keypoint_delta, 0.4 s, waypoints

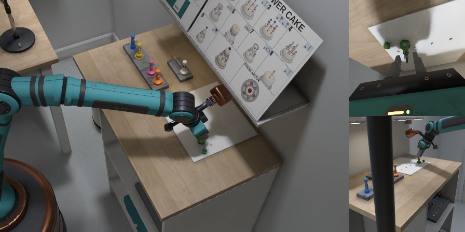R 161 1352 967, 39 90 20, -45 0 89, 32. Camera 1415, 3 79 61, 100 -4 0

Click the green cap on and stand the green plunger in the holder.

R499486498500498506504498498
